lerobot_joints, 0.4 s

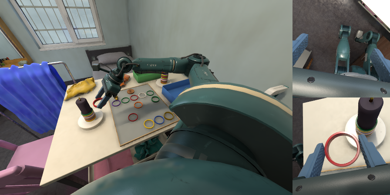R joints 83 68 -82 113 -72 51 -29, 468 -178 179, 28 65 -71, 92 -39 0, 59. L joints -18 136 45 112 136 -89 47, 351 225 344, 0 0 -100, 0 -100 0, 110. Torso joints 353. Base. Head -50 41. Camera 84 -65 489, 49 -58 -65, -76 -65 0
{"right_j1.pos": 83.0, "right_j2.pos": 68.2, "right_j3.pos": -82.0, "right_j4.pos": 113.1, "right_j5.pos": -71.8, "right_j6.pos": 51.4, "right_j7.pos": -29.2, "right_grip.pos": 54, "left_j1.pos": -18.3, "left_j2.pos": 135.7, "left_j3.pos": 45.3, "left_j4.pos": 111.9, "left_j5.pos": 136.3, "left_j6.pos": -88.8, "left_j7.pos": 47.1, "left_grip.pos": 100, "t1.pos": 352.9, "forward.pos": 0.0, "left.pos": 0.0, "turn_left.pos": 0.0, "pan.pos": -49.7, "tilt.pos": 40.7}

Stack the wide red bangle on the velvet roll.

{"right_j1.pos": 89.5, "right_j2.pos": 54.2, "right_j3.pos": -85.5, "right_j4.pos": 104.0, "right_j5.pos": -87.1, "right_j6.pos": 49.3, "right_j7.pos": -3.3, "right_grip.pos": 45, "left_j1.pos": -18.3, "left_j2.pos": 135.6, "left_j3.pos": 45.3, "left_j4.pos": 112.0, "left_j5.pos": 136.3, "left_j6.pos": -88.7, "left_j7.pos": 47.2, "left_grip.pos": 100, "t1.pos": 353.3, "forward.pos": 0.0, "left.pos": 0.2, "turn_left.pos": 0.0, "pan.pos": -49.6, "tilt.pos": 40.7}
